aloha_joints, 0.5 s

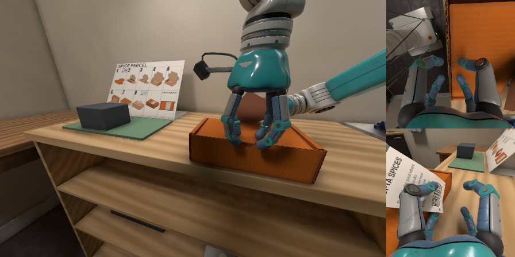R joints 94 46 -121 66 -148 -66 10, 550 -108 68, -10 97 -24, 72 -9 -68, 65, tips 0 -39 123, 39 0 123, 0 39 123, -40 0 123. L joints 133 13 -113 88 -44 54 106, 384 -70 75, 1 0 -100, 87 50 1, 39, tips 0 27 123, 27 0 123, 0 -26 123, -26 0 123. Torso joints 330. Base. Camera 171 8 161, 94 8 -33, 9 -100 0
[2.325, 0.226, -1.973, 1.532, -0.768, 0.945, 1.848, 0.31, 0.000, 0.027, 0.123, 0.027, 0.000, 0.123, 0.000, -0.026, 0.123, -0.026, 0.000, 0.123, 1.633, 0.796, -2.110, 1.156, -2.592, -1.146, 0.167, 0.52, 0.000, -0.039, 0.123, 0.039, 0.000, 0.123, 0.000, 0.039, 0.123, -0.040, 0.000, 0.123, 0.330, 0.000, 0.000, 0.000]

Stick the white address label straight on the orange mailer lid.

[2.325, 0.226, -1.973, 1.532, -0.769, 0.945, 1.848, 0.32, 0.000, 0.027, 0.123, 0.027, 0.000, 0.123, 0.000, -0.026, 0.123, -0.026, 0.000, 0.123, 1.633, 0.796, -2.110, 1.156, -2.592, -1.146, 0.167, 0.52, 0.000, -0.039, 0.123, 0.040, 0.000, 0.123, 0.000, 0.040, 0.123, -0.040, 0.000, 0.123, 0.330, 0.000, 0.000, 0.000]
